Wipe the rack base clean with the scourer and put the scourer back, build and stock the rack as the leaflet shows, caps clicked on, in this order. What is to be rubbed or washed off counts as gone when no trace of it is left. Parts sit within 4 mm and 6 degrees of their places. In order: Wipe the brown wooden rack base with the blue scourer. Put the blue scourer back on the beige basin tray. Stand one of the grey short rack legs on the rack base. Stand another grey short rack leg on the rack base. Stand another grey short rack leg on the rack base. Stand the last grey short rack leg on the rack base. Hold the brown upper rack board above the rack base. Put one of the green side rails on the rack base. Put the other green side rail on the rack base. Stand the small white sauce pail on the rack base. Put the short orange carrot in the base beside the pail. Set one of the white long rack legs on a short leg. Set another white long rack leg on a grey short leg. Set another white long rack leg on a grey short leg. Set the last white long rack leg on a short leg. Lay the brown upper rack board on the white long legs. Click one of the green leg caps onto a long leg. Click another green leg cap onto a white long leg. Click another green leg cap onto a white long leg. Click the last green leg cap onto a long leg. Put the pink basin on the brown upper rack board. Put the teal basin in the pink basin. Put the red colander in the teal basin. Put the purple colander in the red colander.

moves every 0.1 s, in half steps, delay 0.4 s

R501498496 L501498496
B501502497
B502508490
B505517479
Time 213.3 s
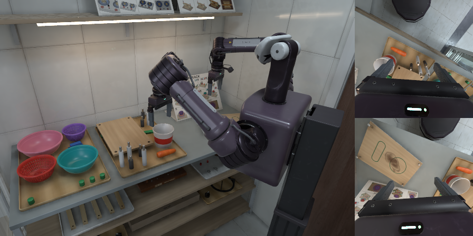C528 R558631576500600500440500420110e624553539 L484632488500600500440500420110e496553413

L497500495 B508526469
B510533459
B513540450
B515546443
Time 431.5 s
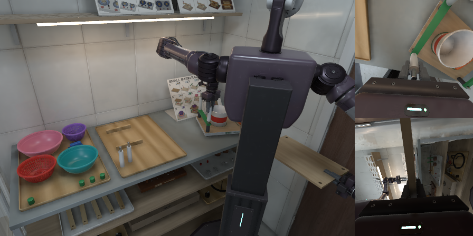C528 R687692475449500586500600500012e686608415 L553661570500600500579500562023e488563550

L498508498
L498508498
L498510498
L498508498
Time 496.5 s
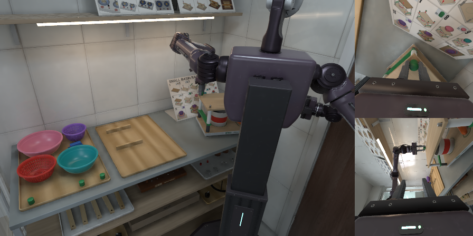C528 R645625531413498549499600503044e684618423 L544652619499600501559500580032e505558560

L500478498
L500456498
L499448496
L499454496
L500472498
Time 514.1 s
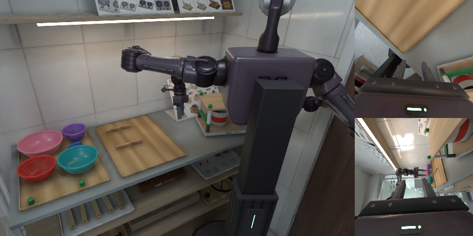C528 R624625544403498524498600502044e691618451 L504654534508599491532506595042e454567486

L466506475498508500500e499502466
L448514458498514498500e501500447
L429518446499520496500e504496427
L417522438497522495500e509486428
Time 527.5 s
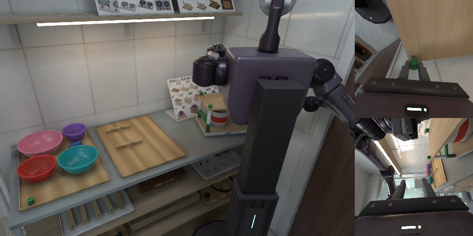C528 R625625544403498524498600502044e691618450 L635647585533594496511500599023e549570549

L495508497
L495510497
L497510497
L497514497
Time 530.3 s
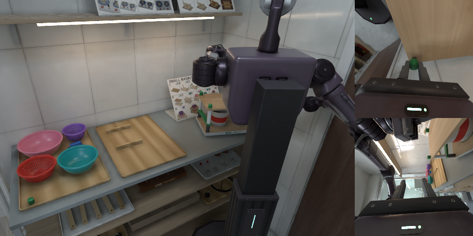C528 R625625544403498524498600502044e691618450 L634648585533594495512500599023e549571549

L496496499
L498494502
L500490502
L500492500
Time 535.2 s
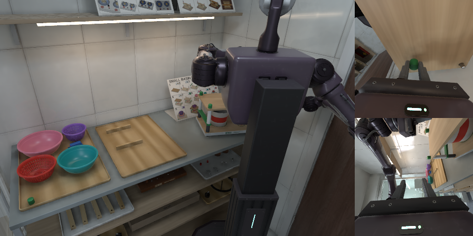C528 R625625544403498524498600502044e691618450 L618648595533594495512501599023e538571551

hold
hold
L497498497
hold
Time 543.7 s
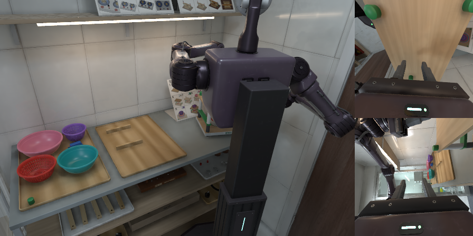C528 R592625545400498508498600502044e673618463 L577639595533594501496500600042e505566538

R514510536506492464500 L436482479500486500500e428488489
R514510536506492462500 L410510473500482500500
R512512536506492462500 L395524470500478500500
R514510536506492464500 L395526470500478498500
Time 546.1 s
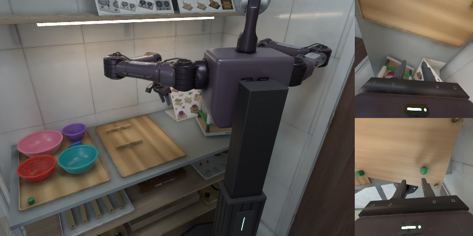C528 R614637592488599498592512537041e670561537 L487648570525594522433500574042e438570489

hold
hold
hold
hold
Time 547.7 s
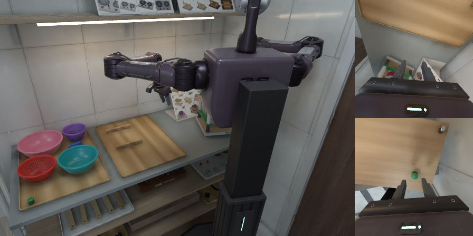C528 R617639596500600500592500539041e665557541 L487648570525594522433500574042e438570489

R502524498500500500460
R502510498
hold
hold
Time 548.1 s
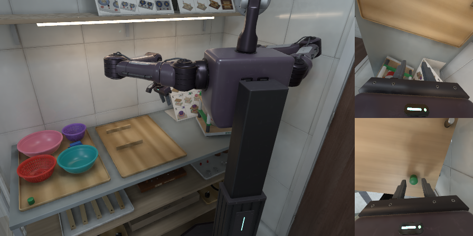C528 R618650596500600500592500540041e663557543 L487648571525594522433500574042e438570489

hold
hold
R502470498
R507444492
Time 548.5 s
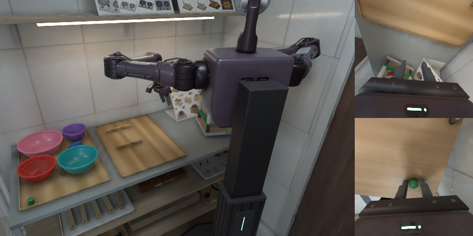C528 R618652596500600500592500540023e663558543 L487648570525594522433500574042e438570489

R528446477e523470474
R551466462e537474461
R566480455
R568492454
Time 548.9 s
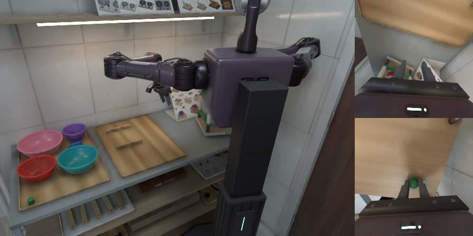C528 R618648596500600500592500540023e664556541 L487648571525594522433500574042e438570489

R546514467 L502498500
R521530485
R505522495
hold
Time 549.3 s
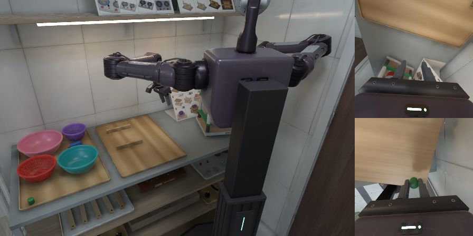C528 R629641588500600500592500540023e675554530 L487648570525594522433500574042e438570489

hold
hold
hold
hold
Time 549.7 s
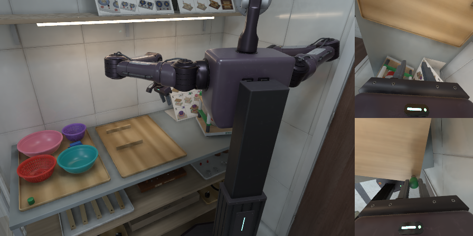C528 R634646585500600499592500540023e677556529 L488648571525594522433500574042e438570489

R502502500
R500506500502500500500
R500510498
R501510496
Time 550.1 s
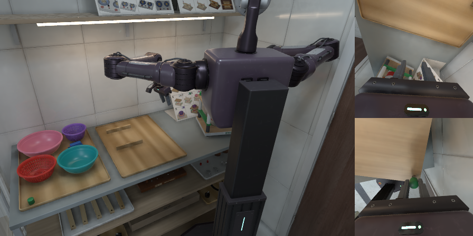C528 R634646585500600500592500540023e677556529 L488648570525594522433500574042e438570489

R501510496
R502510498
R500510498
R499512496
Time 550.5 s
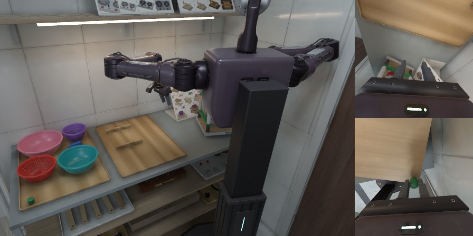C528 R634647585500600500592499540023e677557529 L487648571525594522433500574042e438570489

R500510498
R502506498
hold
R499500496
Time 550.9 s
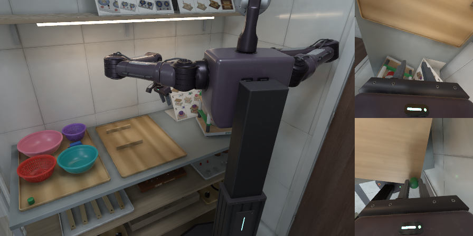C528 R634650585500600500592500540023e677557529 L487648571525594522433500574042e438570489

hold
hold
R500500498
R500504498
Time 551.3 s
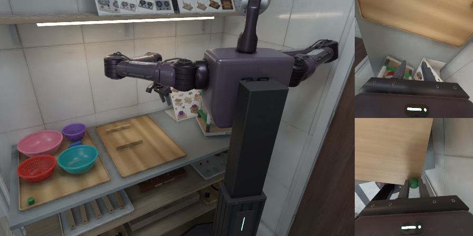C528 R634651585500600500592500540023e677558530 L488648571525594522433500574042e438570489

R502508498
R501510496
R501516496
R501520496
R502500500500500500500
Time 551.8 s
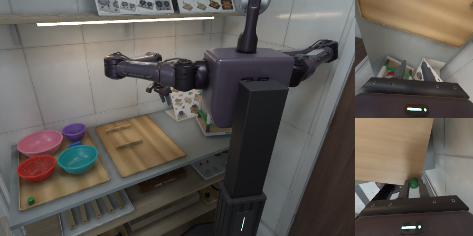C528 R634652585500600501592500540023e677558530 L487648571525594522433500574042e438570489

hold
hold
R501500496
hold
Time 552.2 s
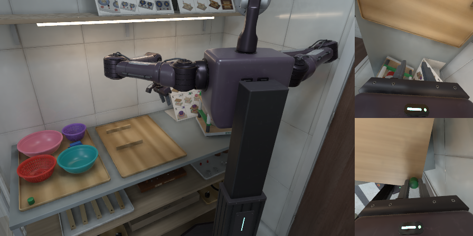C528 R634652585501600501592499540023e677558530 L487648570525594522433500574042e438570489

hold
R501500496500500500519
R501498496
hold
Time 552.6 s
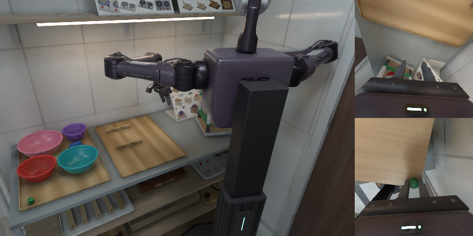C528 R634652585500600501592500540023e677558530 L487648571525594522433500574042e438570489

hold
hold
hold
R500492498
R500472498
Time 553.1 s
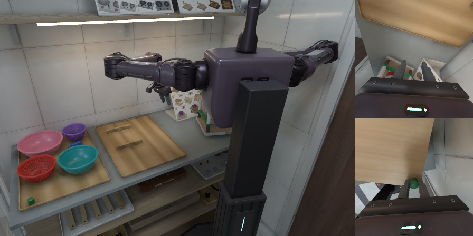C528 R634652585500600501592499540032e677558529 L488648571525594522433500574042e438570489

R501452494
R498454480
R495470460
R493490438
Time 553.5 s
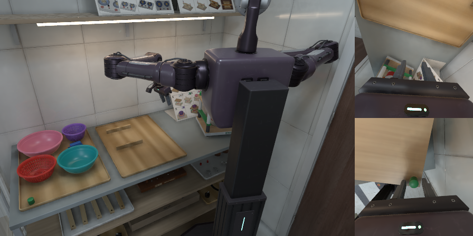C528 R634651585500600501592499540042e677558529 L487648571525594522433500574042e438570489

R490506418
R490516406
R491520404
R492518418
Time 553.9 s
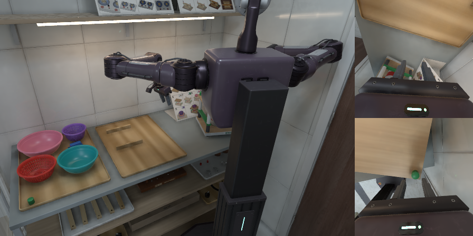C528 R633643579500600501592499540042e682558523 L487648571525594522433500574042e438570489

R493514440
R495508466
R497502488498500500500
hold
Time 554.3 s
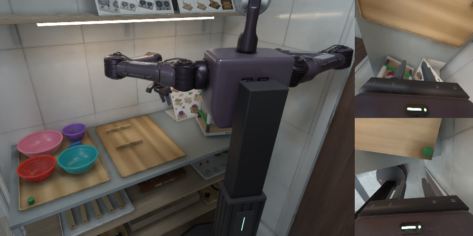C528 R631647560500600502592499540042e688564513 L488648570525594522433500574042e438570489

hold
B500501501
B496507510
B490518525
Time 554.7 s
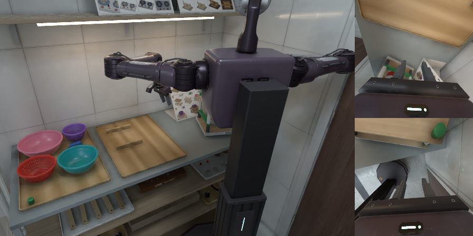C528 R630648554500600501592500540042e688565511 L487648571525594522433500574042e438570489

B484529542
B479538555
B475544563
B474545564
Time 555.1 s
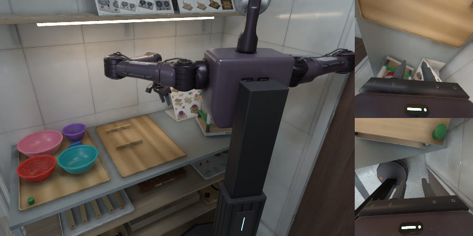C528 R628649554499600500591500542042e683565513 L485648568524595522431500573042e434570482

B476541559
B481534549
B487524534
B494511517
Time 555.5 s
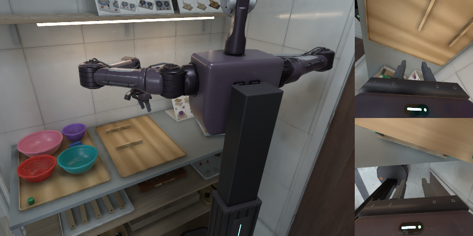C528 R593648549500600501582499557042e655565519 L450648538520594527420500560042e415570443

B499507510
B503515519
B505529536
B506541551
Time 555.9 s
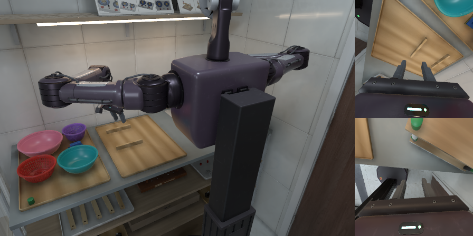C528 R569648541500600501574499567042e638565520 L428648511517594530413500549042e408570420

B507549560
B507551563
B506548559
B505540549
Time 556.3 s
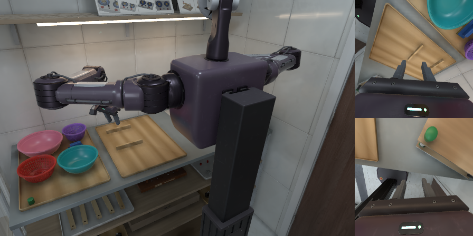C528 R555649543499600500569501573042e617564526 L417648502513595530409499542042e399570402

B504528535
B502513518
hold
hold
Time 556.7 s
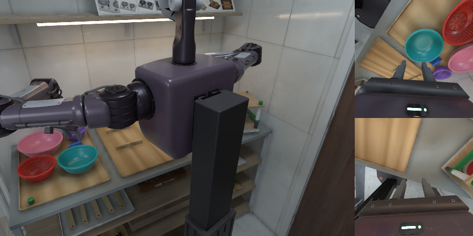C528 R510648532500600501554499584042e580565529 L382649466509594533403501524042e387570368

hold
hold
hold
hold
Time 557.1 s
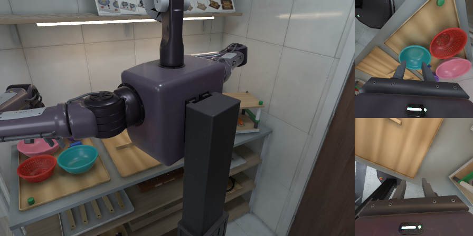C528 R502648529500600501550500587042e574565529 L377648457507594533402500520042e385570363

hold
hold
hold
L502502498
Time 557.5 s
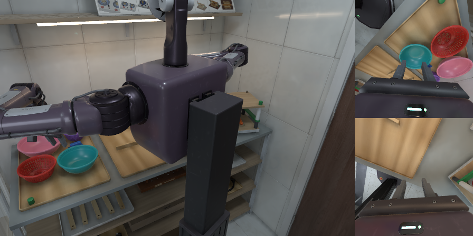C528 R502648529500600501550500587042e574565530 L377648458507594533402500520042e386570363

L488518484496496501500
L472536467490490500500
L460550456486486501500
L454562449484484501500
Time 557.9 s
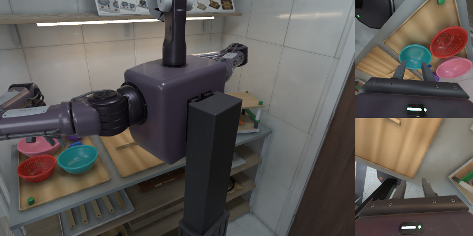C528 R502648529500600501550500587042e574565530 L377648458507594533402500520042e386570363

L453564447484482500500
L453564445484482500500
L453564445482484502500
L453564445482484502500
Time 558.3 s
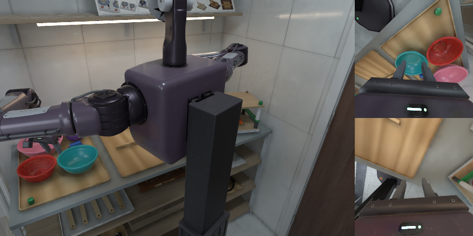C528 R502648529500600501550500587042e574565530 L370657450504597525401501512042e385572363

L455564446482482502500e495516532
L456560448484484501500e495514534
L464548459488486503500
L475534469490490502500
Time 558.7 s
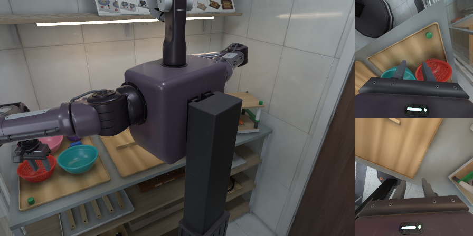C528 R502648529500600501550500587042e574565530 L359672439502599512400502499042e385576367

L488516482
L499504494498498500500
L502498498
hold
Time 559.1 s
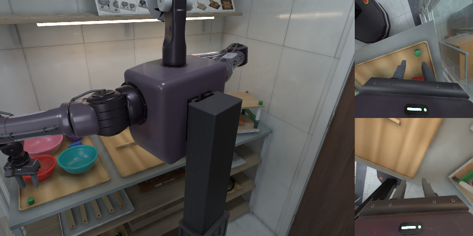C528 R502648529500600501550500587042e574565530 L351684428500600502401500487042e384579372

hold
hold
L502522498
L502544498
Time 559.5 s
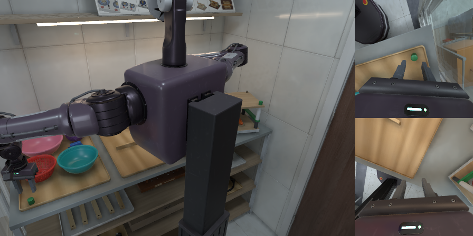C528 R502648529500600501550500587042e574565530 L350686427500600500401500485042e384580372

L503552497
L502550500
L502540500
L502528498500500502460
L502514498500500502460
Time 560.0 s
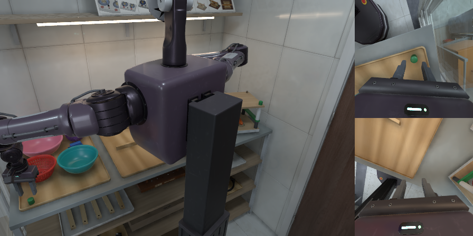C528 R502648529500600501550500587042e574565530 L349692427500600500401500485042e385584375

L502504500502500500460
L502500500502500500465
hold
hold
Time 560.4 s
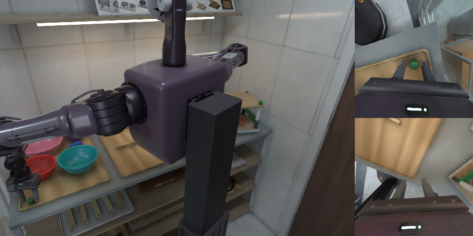C528 R502648529500600501550500587042e574565530 L350701427500600500401500485041e385587378

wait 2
R486508481500510500500 L502468498
R467516460500520500500 L502436498
R453524445500528500500 L500412498e494456475
R445528438500534500500 L502400498e495452477
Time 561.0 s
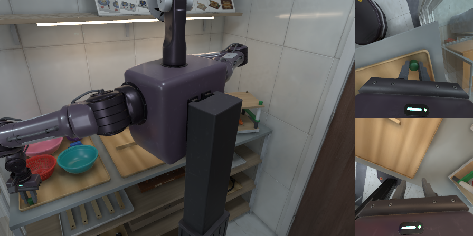C528 R502648529500600501550500587042e574565530 L350701427500600500401500485023e385587378

R443528437500534500500 L502394500
R443528437500534502500 L502394500
R443530437500536502500 L502394500
R443528437500536500500e390506512 L504392499e499450496
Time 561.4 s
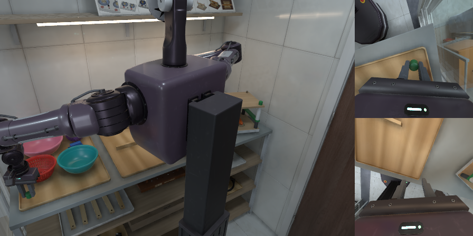C528 R494653520500600501564500577042e559561536 L349686427499600501401500485023e384578371

R443528437500536500500e388510502 L504394499e500436500
R445528438500534502500e398518494 L502396500e502434502
R456524448500528502500e420520491 L504414499e504444507
R469516462500520502500e443516490 L504434499e504454509
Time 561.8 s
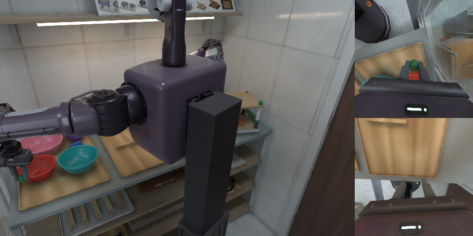C528 R481659506500600501582499558042e536562540 L349663427500600501401500485023e385569365

R486508481498512502500 L504464501e501472514
R499502496498504500500 Le498494511
R502498502500500500500
hold
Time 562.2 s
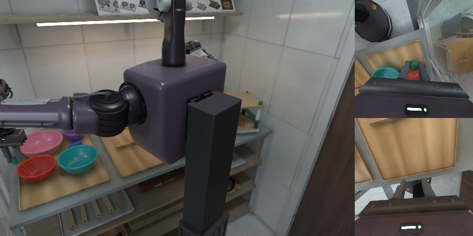C528 R469665494500600501593499537042e517566538 L349643427500600501401500485023e386557364

hold
hold
hold
R504500501
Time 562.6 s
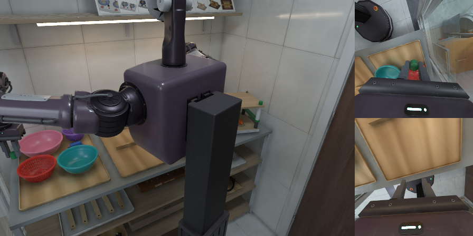C528 R468666493500600501594500534042e516566538 L350640427500600500401500485023e386556365

R505500503 L506496499
hold
hold
hold
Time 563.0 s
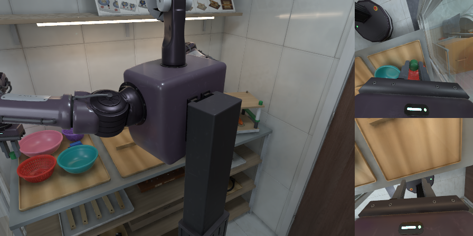C528 R468666493500600501594500534042e516566538 L349640427500600500401500485023e386556364

B500499497
B500494487
B499487473
B499481459
B498476447
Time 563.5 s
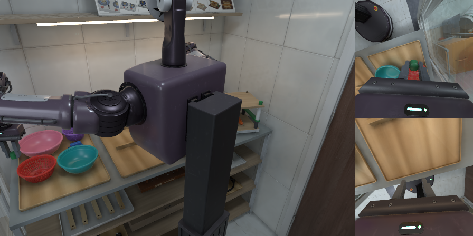C528 R468666493500600501594500534042e517566538 L350640427500600501401500486023e386556365

B497471439
B497468432
B497468429
B497468429
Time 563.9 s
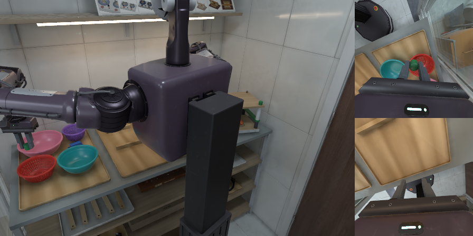C528 R484666502500600501597499523042e538566542 L358640451500600501400500497023e387556385

B497468431
R502498498 B497471436
L504498499 B497475444
B498479454
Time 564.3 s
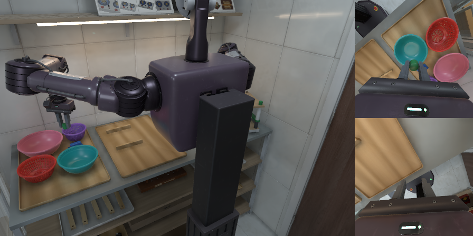C528 R515666515500600501600500501042e575566542 L381640492500600500402500519023e395556420

B499485467
B500491481
B501496492
B503496490
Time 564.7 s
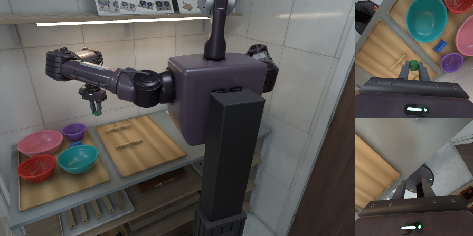C528 R542666520500600501599500484042e606566535 L407640520500600500407500536023e407556447

B505491477
B508484461
B511479449
B513474439
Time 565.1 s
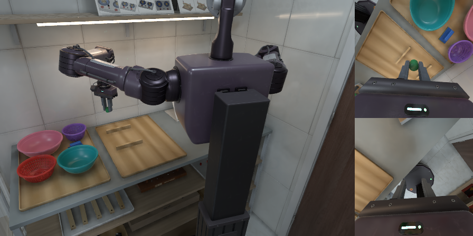C528 R548666520501600501598500480042e613566533 L413640527500600501408500540023e411556454

B514471433
B514470430
B514470429
B513471431
